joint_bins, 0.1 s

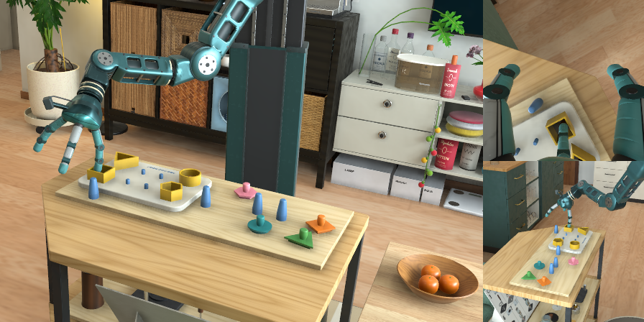R joints 52 27 72 44 -66 96, 489 -419 90, 28 -26 -92, -93 -33 -19, 148, tips 0 -84 153, 73 42 152, -73 42 152. Torso joints 702. Base. Camera 1721 159 647, -92 -12 -38, -16 98 7

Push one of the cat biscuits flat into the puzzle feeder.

126 127 131 127 128 130 255 128 128 128 128 128 128 128 128 128 128 128 128 128
